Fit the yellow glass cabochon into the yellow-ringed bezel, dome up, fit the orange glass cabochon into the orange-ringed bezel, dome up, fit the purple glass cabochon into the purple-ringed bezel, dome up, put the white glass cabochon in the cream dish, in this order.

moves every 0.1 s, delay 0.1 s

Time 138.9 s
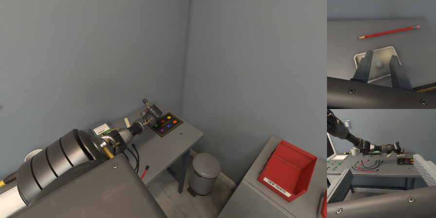C538 R593573275423507564562485577110e626588171 L466662451471563572593500537046e437621347

L501468485
L501475488
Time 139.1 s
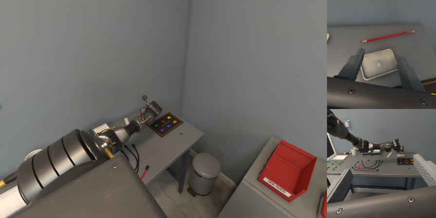C538 R593573275423507564562485577110e626588172 L466654448472563572593499537075e433620347

L501484493
L500490496
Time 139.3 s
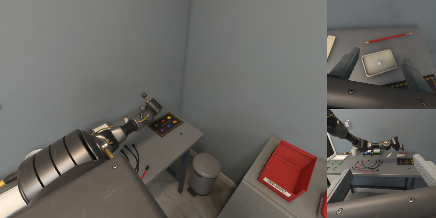C538 R593573275423507564562485577110e626588172 L466649445472563572593499537077e432619347

L500495498
hold
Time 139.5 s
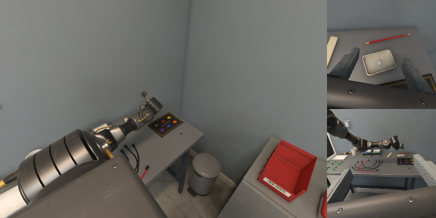C538 R593573275423507564562485577110e626588172 L466648445471563572593500537077e431619347

hold
hold
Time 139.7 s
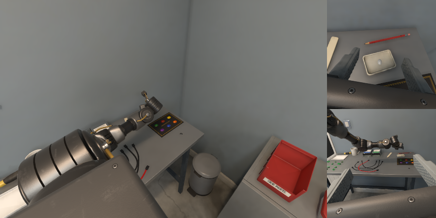C538 R593573275423507564562485577110e626588172 L466648445471563572593500537077e431619347

hold
hold
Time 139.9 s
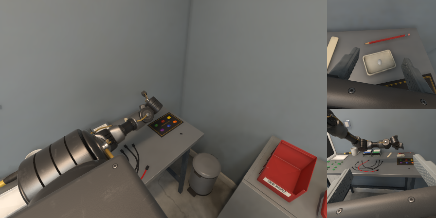C538 R593573275423507564562485577110e626588172 L466648445471563572593500537077e431619347

hold
hold
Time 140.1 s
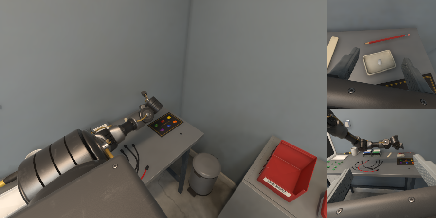C538 R593573275423507564562485577110e626588172 L466648445471563572593500537077e431619347

hold
hold
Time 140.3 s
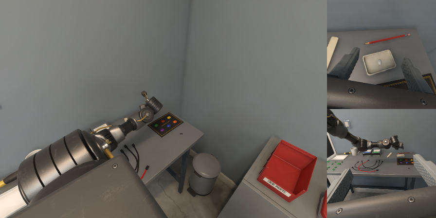C538 R593573275423507564562485577110e626588172 L466648445471563572593500537077e431619347

done
